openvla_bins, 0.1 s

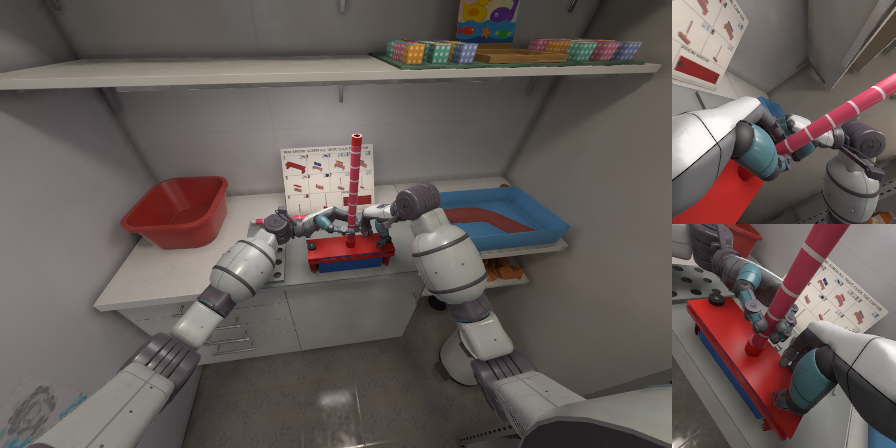R 129 48 785, 0 74 67, -52 -57 63, 42, tips 22 27 153, 30 88 154, 6 90 154. L 54 15 727, 85 35 -39, -53 57 -63, 10, tips 22 -45 152, 29 -75 154, 6 -76 154. Base. Head -8 42. Camera 1551, 0 -74 -67

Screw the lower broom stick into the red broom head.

128 128 128 128 128 128 93 128 128 128 128 128 128 128 128 128 128 128 128 129 133 134 0 128 128 128 128 128 128 128 128 128 128 128 128 128 128
